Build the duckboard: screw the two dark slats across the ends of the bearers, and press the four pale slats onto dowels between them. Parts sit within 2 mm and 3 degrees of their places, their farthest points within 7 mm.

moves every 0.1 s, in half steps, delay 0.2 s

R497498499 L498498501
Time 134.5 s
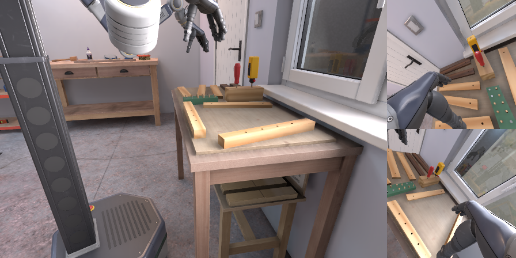C522 R513492431500600500587500550096t515488623i521606624m504606625r487607622l472604602e478486355 L511504540500600500413500450096t515512623i521394624m504394625r487393622l472396602e428499508

hold
R498500501 L495494504499500498500
L495484510500500496500e497498514
L494476517502502493500e495494526
L492468524501502491500e495492530
L488460529501504491500e493490537
L485454532502504488500e488488546
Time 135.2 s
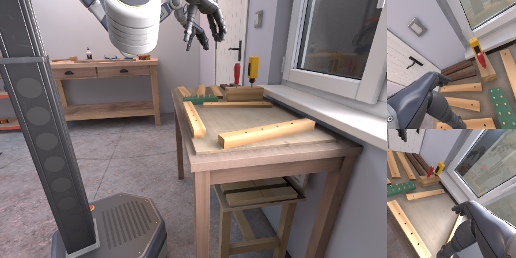C522 R513492431500600500587500550096t515488623i521606624m504606625r487607622l472604602e478486355 L510500543504600501413504451096t515512623i521394624m504394625r487393622l472396602e427498513

L480450536502504488500e479486551
L472450537505506490500e473484556
L465452535505508491500e465482559
L459456533504508494500e459482559
L452462532505510496500e451480560
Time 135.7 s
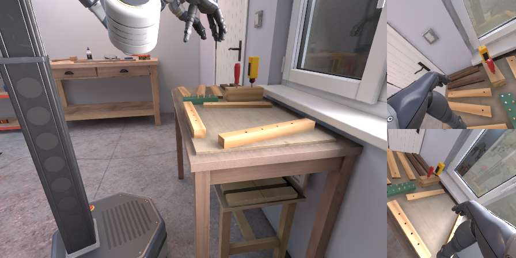C522 R513492431500600500587500550096t515488623i521606624m504606625r487607622l472604602e478486355 L505486554514599504411514456096t515512623i521394624m504394625r487393622l472396602e421494527

L446472528506510498500e441480558
R497498499 L442480521504510500500e436478551
L438488516501510504500e432476546
L435496510500510506500e429476539
L434504507499508509500e429476532
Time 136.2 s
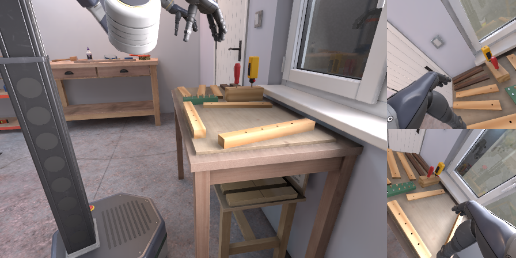C522 R513492431500600500587500550096t515488623i521606624m504606625r487607622l472604602e478486355 L492479561516599507408517465096t515512623i521394624m504394625r487393622l472396602e404488543

L434510502498508512500e430478525
L437516497496508512500e434480517
L442516495495506510500e438480512
L448516495495504510500e447482508
L454514492495504509500e457486504
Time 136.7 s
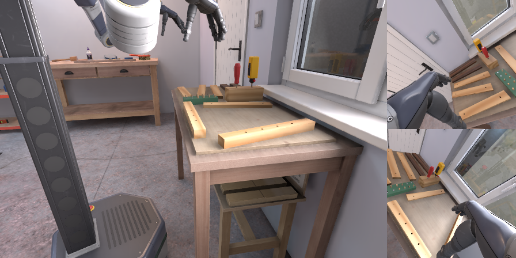C522 R513492431500600500587500550096t515488623i521606624m504606625r487607622l472604602e478486355 L472483562506600504404507473096t515512623i521394624m504394625r487393622l472396602e384483549

L465512492494502507500e467490502
L474508495496502506500e477490502
L486504497e487494501
hold
L497498497
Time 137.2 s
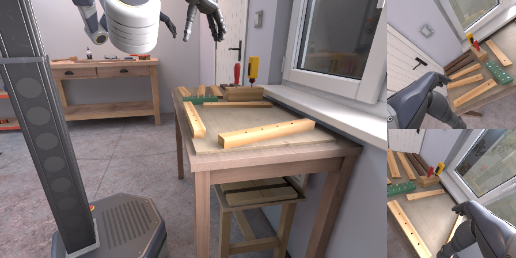C522 R513492431500600500587500550096t515488623i521606624m504606625r487607622l472604602e478486355 L464486561500600500403500475096t515512623i521394624m504394625r487393622l472396602e376480549

hold
hold
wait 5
B503502496
B511508485
B523515470
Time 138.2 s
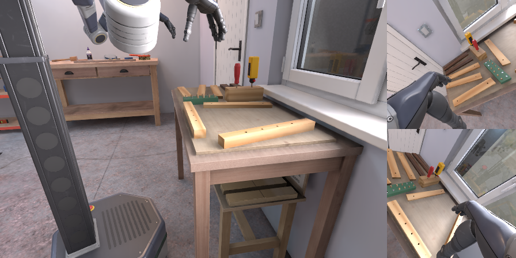C522 R513492431500600500587500549096t515488623i521606624m504606625r487607622l472604602e478486355 L464486560500600500403500475096t515512623i521394624m504394625r487393622l472396602e376480550

L502504506 B535522456
B543526446
B548529440
B549530438
B547528440
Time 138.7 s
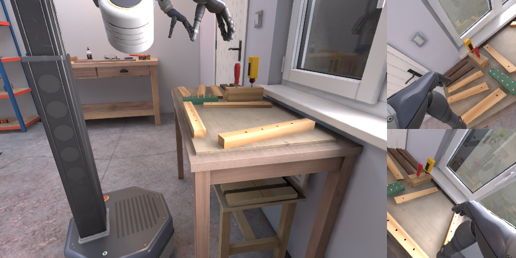C522 R522492432500600500594500534096t515488623i521606624m504606625r487607622l472604602e475486362 L497486567500600500400500492096t515512623i521394624m504394625r487393622l472396602e409480572

B541525447
B532520458
B522513472
B510506487
hold
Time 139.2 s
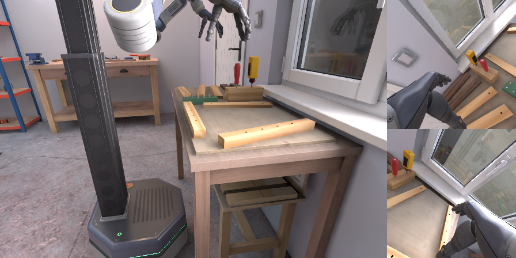C522 R533492430500600500599501515096t515488623i521606624m504606625r487607622l472604602e473486370 L534486568500600500401500511096t515512623i521394624m504394625r487393622l472396602e446480588

hold
hold
hold
hold
hold
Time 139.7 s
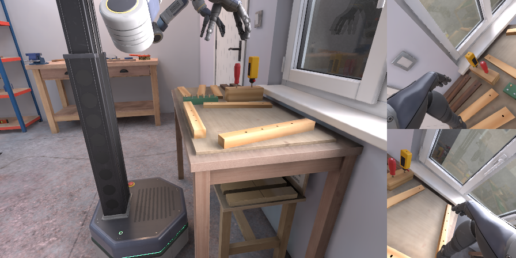C522 R532492429500600500599500515096t515488623i521606624m504606625r487607622l472604602e473486370 L532486567500600500401500511096t515512623i521394624m504394625r487393622l472396602e447480588

hold
hold
hold
hold
R500508500e503506501 L500508500e503506501
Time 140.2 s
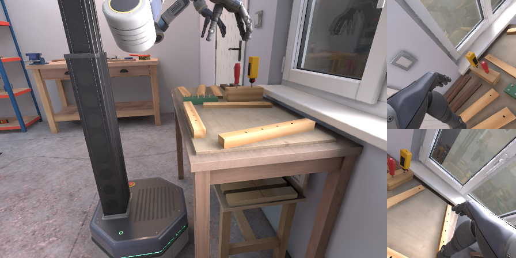C522 R532492429500600500599500515096t515488623i521606624m504606625r487607622l472604602e473486370 L532486567500600500401500511096t515512623i521394624m504394625r487393622l472396602e447480589

R500522500e502522499 L500522500e503522501
R497536499e500536500 L497536499e502536499
R497546499e494546502 L497546499e499546496
R497550499e493548503 L497548499e499546496
R497546499e496544501 L497544499e499544498
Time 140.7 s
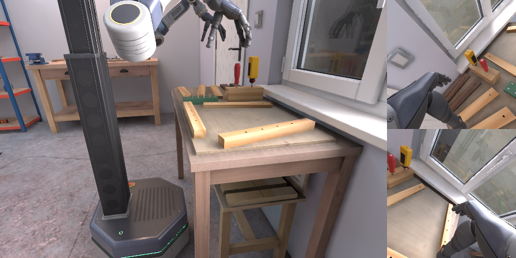C522 R533501430500600500599500515096t515488623i521606624m504606625r487607622l472604602e472493371 L533495567500600500401500511096t515512623i521394624m504394625r487393622l472396602e446488588

R497540499e500540500 L497540499e502540499
R498534501e506536500 L498534501e503536503
R498522501e516528496 L498522501e507526506
hold
hold
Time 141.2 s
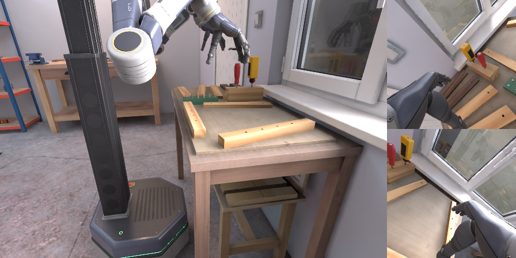C522 R532511430500600500599500515096t515488623i521606624m504606625r487607622l472604602e473504371 L533504568500600500401500511096t515512623i521394624m504394625r487393622l472396602e447498588

hold
hold
hold
R499500498 L499500498
Ri501500500r500495501
Rm501500500r500472499l501485506
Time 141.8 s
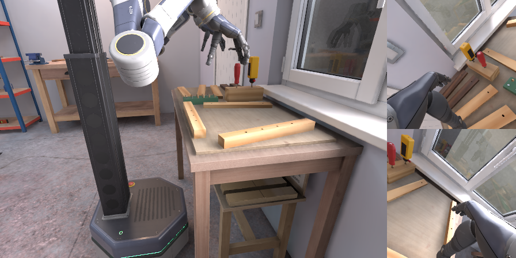C522 R532510430500600500599500515096t515488623i521606624m504606625r487607622l472604602e473504370 L533504568500600500401500511096t515512623i521394624m504394625r487393622l472396602e447499589

Ri502500500m502500500r501440477l505454502
Rr502442452l507437477
Rr505467448l506453454
Rr502492471l504482458
hold
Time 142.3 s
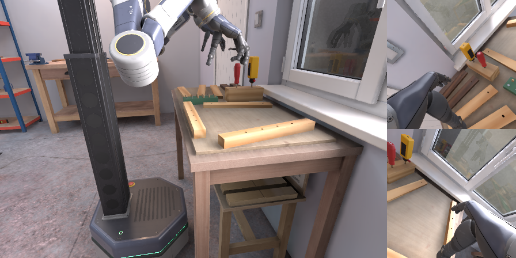C522 R532510429500600500599500515096t515488623i523605624m506606625r490542587l477546593e473504370 L533504567500600500401500511096t515512623i521394624m504394625r487393622l472396602e447499589

Rr500500498l501500496
R501504497500494500500t500506501i500490501m500493500r500501496l501500497
R512514491500482500500t500512501i500485501m500488500
R520522486500472500500t500512501i501486500m500488500r500500498l500501498
R525526482500466500500t500513500i501489500m500488500
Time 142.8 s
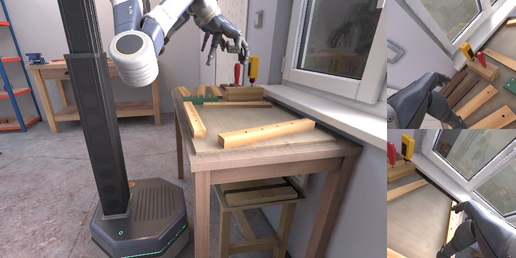C522 R534512429500600500598501522089t515494624i523596626m506600625r490540567l479538560e471504370 L533504568500600500401500511096t515512623i521394624m504394625r487393622l472396602e447499589

R525528482502464499500t500512500i500489500m500488500
R526528483502462499500t500512500i500494500m500488500
R526528483499462498500t500506500i500495500m501495500
R525528482499464498500t500504500m501496500
R525528482500464500500t500506500i500495500m500497500r500500499l500500499
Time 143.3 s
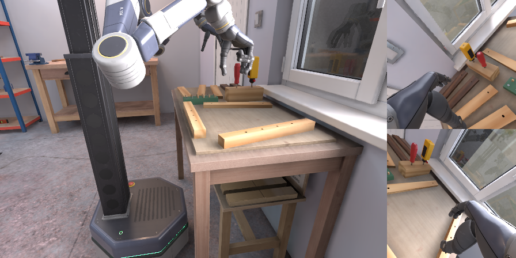C522 R541520424500600500584501554055t515512624i524582625m506582625r490540566l479539560e465504369 L533504567500600500401500511096t515512623i521394624m504394625r487393622l472396602e447499589

R527526481500462500500t500501500i500499500m500498500r499500500l501500500
R528528483501462497500i500501500r499500500l500500501
R526528483501464497500r500500501l500500501e523486493
R525528482500464500500
R526528483500462500500
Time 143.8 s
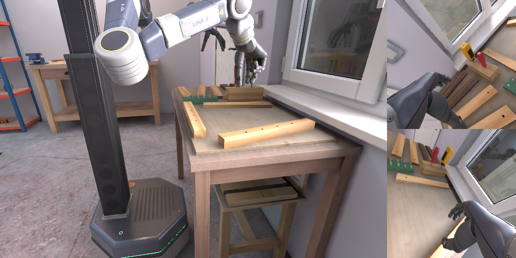C522 R549528419500600500560500580052t515513624i524580625m506580625r490540566l479539560e469501367 L533504567500600500401500511096t515512623i521394624m504394625r487393622l472396602e447499589

R526526483499462498500r500500499
R524528484499464498500
R526528483499464498500
R525528482500462500500
R525528482500462500500
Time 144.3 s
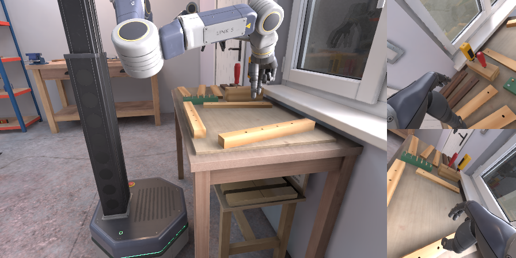C522 R556535415500600500532500595052t515513624i524580625m506580625r490540566l479539560e480498368 L533504567500600500401500511096t515512623i521394624m504394625r487393622l472396602e447499589

R526528483499464498500
R524528484499464498500
R522532485500464500500
R517534489500462500500e556476527
R513538490499462498500e553478531
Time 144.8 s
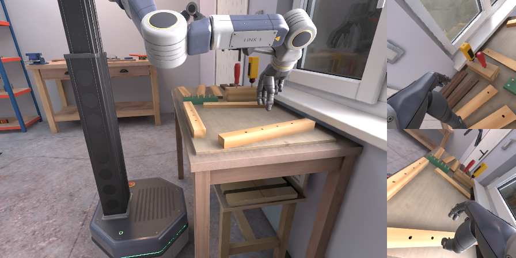C522 R564545409499600500493500600052t515513624i524580625m507580625r490540566l479539560e495493373 L533504567500600500401500511096t515512623i521394624m504394625r487393622l472396602e447499589

R508540493499466498500
R501538497500474500500
R500528500500482500500
R497514499
R497502499
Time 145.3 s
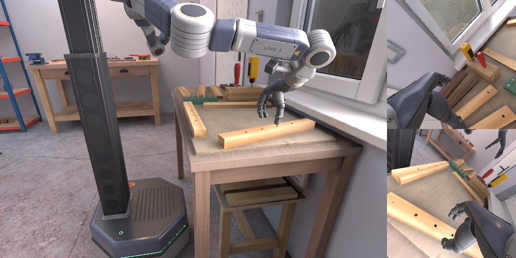C522 R567555408499600501465499594052t515513624i524580625m507580625r490540566l479539560e506490381 L533504567500600500401500511096t515512623i521394624m504394625r487393622l472396602e447499589

hold
hold
hold
hold
hold
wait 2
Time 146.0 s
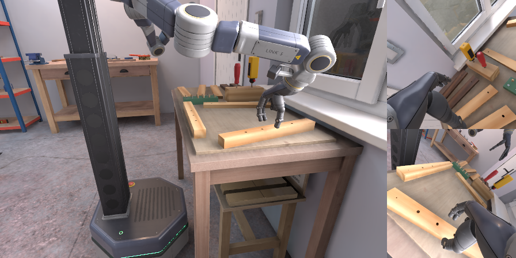C522 R567555408500600500465499594052t515513624i524580625m507580625r490540566l479539560e506490381 L533504567500600500401500511096t515512623i521394624m504394625r487393622l472396602e447499589

hold
R496498500
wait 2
R498498501
Rt500503500i500497500m500497500
R500508500t500505500i500495500m500495500
R502520499499498498500t500505500i500495500m500495500
R500526500t500504500i500495500m500495500
R498526501t500504500i500495500m500495500
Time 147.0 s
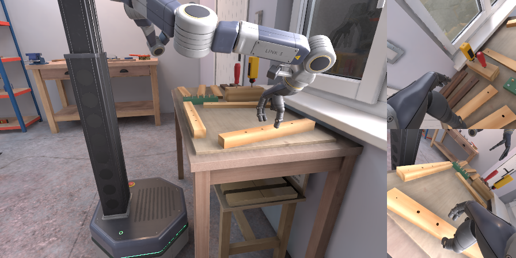C522 R567557408500600500465500593045t515516624i524577625m506577625r490540566l479539560e506490382 L533504567500600500401500511096t515512623i521394624m504394625r487393622l472396602e447499589

R497520499t500504500i500495500m500495500
R498512501t500499500i500495500m500495500
Rt500502500i500499500m500499500
R497502499t501510498i499497499m500496498r500500499l500500498
Rt501519496i499494498m500494497r500500497l501500497
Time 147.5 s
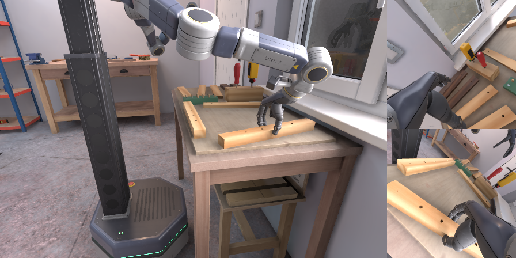C522 R567562408500600500464500593038t515517625i524570626m506570626r490540566l479539560e507492384 L533504567500600500401500511096t515512623i521394624m504394625r487393622l472396602e447499589

Rt501520495i499492498m499492497
R498490501t501519496i499491498m499491497r500500497l501501497
R498478501r500500497
R497464499500504500500l500500498
R495456498500508500500r500500497l500500498
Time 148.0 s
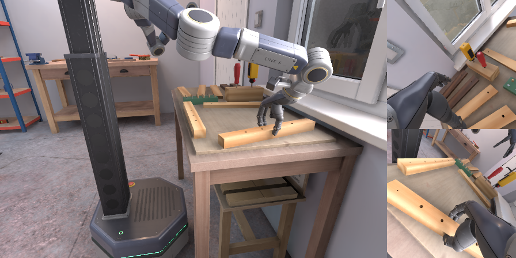C522 R567561408500600500464500593035t515521624i523571625m506571625r490540562l479540556e507491383 L533504567500600500401500511096t515512623i521394624m504394625r487393622l472396602e447499589

R487464494500514500500e478496470
R477480490500520500500r500501497l500501498e465506466
R476502488500522500500e460516475
R481520490500522500500r500501498l500501498
R488526496500514500500
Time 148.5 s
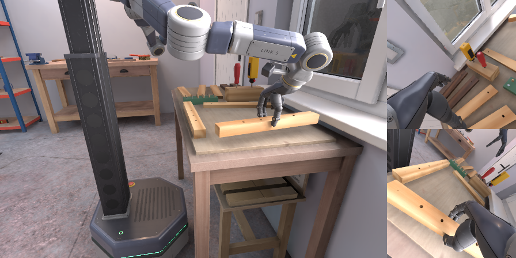C522 R563555406500600500478500598035t515521624i523571625m506571625r490541558l478541553e498493375 L533504567500600500401500511096t515512623i521394624m504394625r487393622l472396602e447499588

R496524500
R497514499r500501499l500501499
hold
hold
Rr499502499
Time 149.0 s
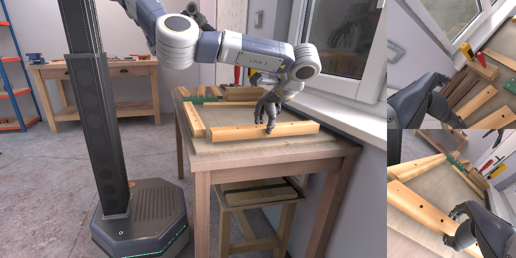C522 R562560405500600500484500599035t515521624i523571625m506571625r490542556l478542551e495496376 L533504567500600500401500511096t515512623i521394624m504394625r487393622l472396602e447499588

hold
R498498501
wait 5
R496500501
R496504500
R496506500
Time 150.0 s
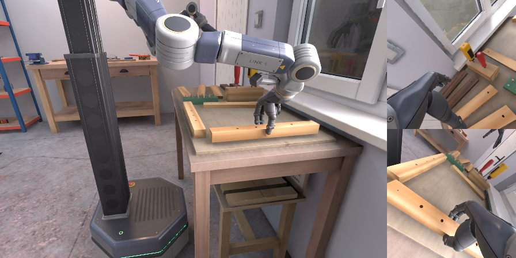C522 R562560405500600500484500599035t515521624i523571625m506571625r490543556l478542551e495496376 L533504567500600500401500511096t515512623i521394624m504394625r487393622l472396602e447499588

R498506501
R498504501
R498502501
R498500501
hold
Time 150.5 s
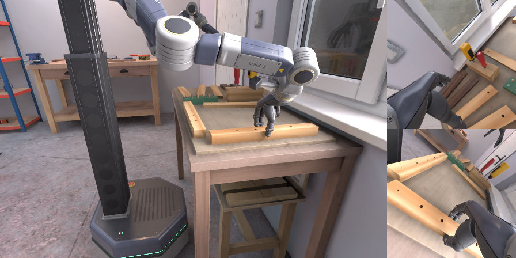C522 R562562405500600500484500599035t515521624i523571625m506571625r490543556l478542551e495496376 L533504567500600500401500511096t515512623i521394624m504394625r487393622l472396602e447499588

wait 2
Li501500500r500508501l500501501
Li502500500m501500500r500538496l502520507
Li502500500m502500500r502563471l505552498
Lr502553450l507562471
Lr502526452l505541452
Lr501505473l502514462
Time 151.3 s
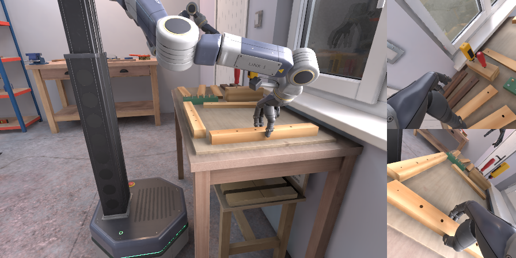C522 R562562405500600500484500599035t515521624i523571625m506571625r490543556l478542551e495496376 L533504567500600500401500511096t515512623i523395624m505394625r488447606l475435607e447499588

Ll500500483
hold
R497500499t500509498i500495499m500496499 Lt500492501i501511501m500508500r500500498l501499497
Rt500499500i500499500m500499500 Lt500488501i501515501m500512500
Rt500498500i500502500m500501500 Lt500488501i500513500m500512500
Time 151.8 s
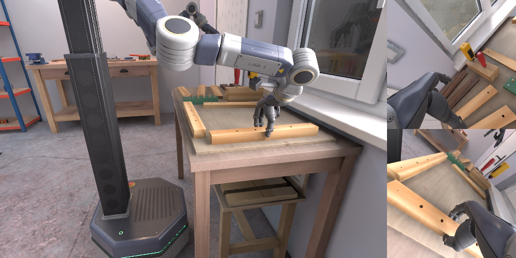C522 R562562405500600500484500599035t515521624i523571625m506571625r490543556l478542551e495496376 L533504567500600500401500511096t515512623i523395624m506394625r490460567l478462561e447499588

R498500501t500498500i500503500m500503500 Lt500488500i500511500m500512500
Rt500497500i500504500m500504500 Lt500487500i500511500m500512500
Rt500494500i500507500m500508500r500499502l500499501 Lt500488500i500506500m500512500
Rt500495500i500506500r501496504l501498505 Lt500495500i500504500m500505500
Rt500498500r500499505l500499503 Lt500501500i500501500m501500500
